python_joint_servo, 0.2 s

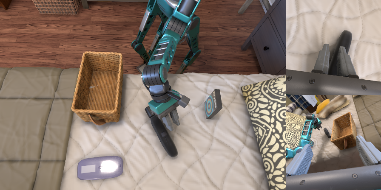R joints 19 32 -8 120 -91 68 -12, 435 -94 1041, 30 91 -28, 84 -39 -38, 94. L joints 30 6 35 81 138 87 52, 433 562 818, -4 59 -81, 100 7 0, 21. Torso joints 197. Camera 647 662 1443, -27 -36 -89, -83 55 3
right.servo_j([0.338, 0.559, -0.143, 2.094, -1.583, 1.187, -0.213])
right.gripper.move(0.094)
left.servo_j([0.519, 0.103, 0.614, 1.415, 2.403, 1.515, 0.907])
left.gripper.move(0.021)
torso.move(0.197)

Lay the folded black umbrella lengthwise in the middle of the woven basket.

left.gripper.move(0.056)
